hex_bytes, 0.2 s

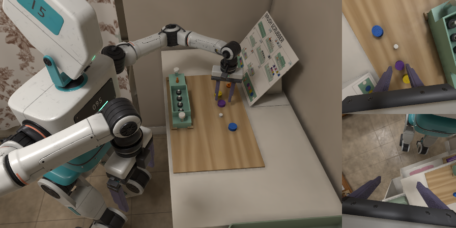R -104 642 350, 0 100 0, 42 0 91, 128. L 222 874 909, 0 100 0, -98 0 21, 49. Base. Camera 926, -2 73 68, 100 2 0

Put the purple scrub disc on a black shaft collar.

80080080080080080000080280881A7FF8007F29EE800800800
